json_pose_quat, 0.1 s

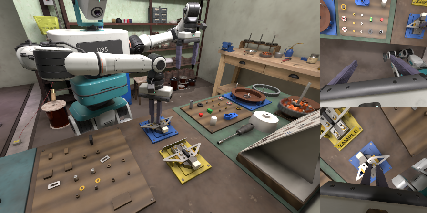R 425 76 43, 0 0 -100, -87 -50 0, 16. L 315 401 219, 0 0 -100, 0 -100 0, 128. Base. Camera 832 -282 444, -62 59 -52, 68 74 2
{"right": {"position": [0.425, 0.076, 0.043], "rotation": [0.001, -0.866, 0.500, 0.000], "gripper": 0.016}, "left": {"position": [0.315, 0.401, 0.219], "rotation": [0.000, 1.000, 0.000, 0.000], "gripper": 0.128}, "base": [0.000, 0.000, 0.000]}

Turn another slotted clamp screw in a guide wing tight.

{"right": {"position": [0.423, 0.074, 0.043], "rotation": [0.002, -0.959, 0.282, 0.000]}}
